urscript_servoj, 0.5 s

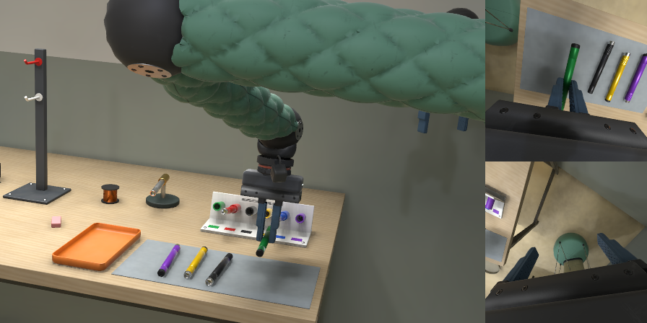R joints 86 39 -80 120 -89 98 -99, 637 -70 272, 0 0 -100, 0 -100 0, 110. L joints 102 62 -123 118 86 -77 -165, 628 367 75, -12 11 -99, 65 76 1, 13. Torso joints 691. Camera -300 962 509, 84 -48 -26, -48 -88 7
servoj([1.5071, 0.6806, -1.3997, 2.0995, -1.5546, 1.7085, -1.7267]) # right
rq_move(0) # right
servoj([1.7795, 1.0754, -2.1406, 2.0599, 1.5018, -1.3360, -2.8789]) # left
rq_move(225) # left
set_torso([0.691])

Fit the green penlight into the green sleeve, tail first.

servoj([1.7783, 1.0773, -2.1052, 1.9749, 1.5916, -1.2907, -2.3531]) # left
rq_move(255) # left
